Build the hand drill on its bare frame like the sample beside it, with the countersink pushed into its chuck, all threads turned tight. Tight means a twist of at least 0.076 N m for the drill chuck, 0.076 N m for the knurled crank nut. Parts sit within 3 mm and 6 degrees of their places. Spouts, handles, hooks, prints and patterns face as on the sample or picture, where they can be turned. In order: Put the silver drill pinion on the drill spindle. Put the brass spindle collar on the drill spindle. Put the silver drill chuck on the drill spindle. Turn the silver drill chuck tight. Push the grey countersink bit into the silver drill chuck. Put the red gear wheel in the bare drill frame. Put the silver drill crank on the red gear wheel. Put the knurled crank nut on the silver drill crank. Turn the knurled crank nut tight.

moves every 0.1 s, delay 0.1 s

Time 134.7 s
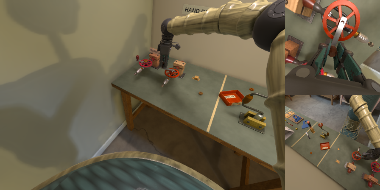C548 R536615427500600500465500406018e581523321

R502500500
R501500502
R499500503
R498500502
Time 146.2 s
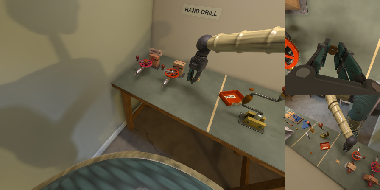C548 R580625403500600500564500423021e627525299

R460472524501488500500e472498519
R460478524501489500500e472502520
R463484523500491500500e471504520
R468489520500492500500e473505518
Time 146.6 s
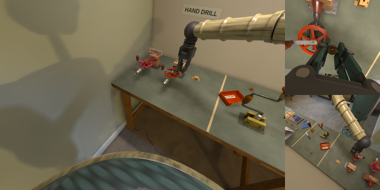C548 R563613414500600500576500435021e614524307

R474494516500493500500e478506514
R482499511501495500500
R489504507501497500500
R496508503500498500500
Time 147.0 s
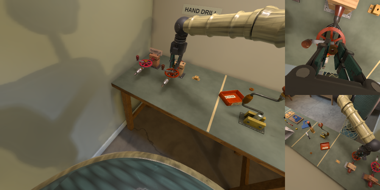C548 R553611420500600500582500443021e604526314

R499511500500499500500
R500508500
hold
hold
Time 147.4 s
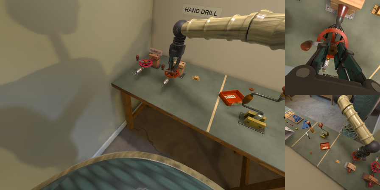C548 R552615420500600500583500444021e603528315

R500502500
R500505500
R500506500
R500505500
R500504500
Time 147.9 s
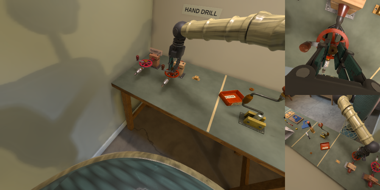C548 R552617420500600500583500444021e603529316

R499504500
R499504500
R500505500
hold
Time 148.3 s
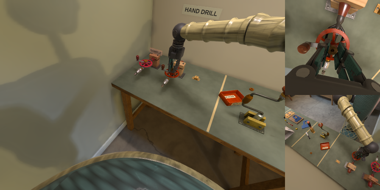C548 R552619420500600500583500444021e603530316

hold
R501501501500522500505e497497500
R501501501500544500500
R500501501501551500500
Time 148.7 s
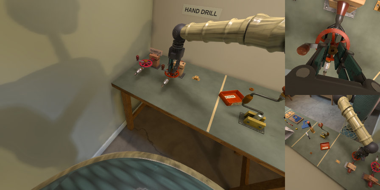C548 R552619420500600500574500433022e603529316

R500501501501551499500e488486499
R500501501500551499500
R501501501500552500500
R501501501500552500500
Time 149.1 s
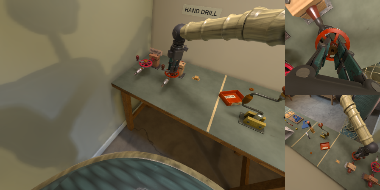C548 R552619421500600500507500400022e597523316

R501501501500552499500e483486499
R501501501500552499500
R501501501500552499500
R501501501500552499500e479486499
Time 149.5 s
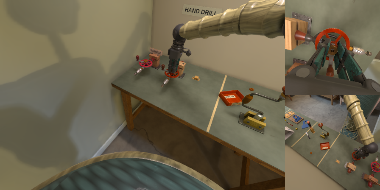C548 R552619421500600500434500425022e590517316

R501501501500552499500
R501501501500552500500
R501501501500552499500
R501500501500552499500e475489499
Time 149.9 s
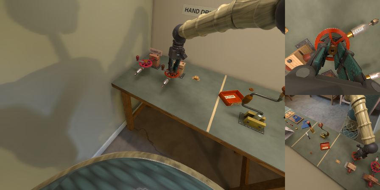C548 R552620421499600500400499494022e581511315

R501500501500552499500
R501500501500552499500
R501500501500551499500
R501500501500549499500e474493498
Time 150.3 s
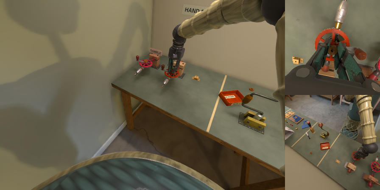C548 R552620421499600500425499566022e570507315

R501500501500547499500e479496499
R501500501500546499500e487498500
R501500501500545499500e495499500
R501500501500545499500e496499499
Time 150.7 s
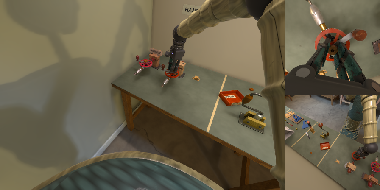C548 R552620421499600500487500599022e561505315

R501500501500545499500e498500500
R501500501500545500500e501500500
R501500501501545500500e500500500
R501500501500545500500e497500500
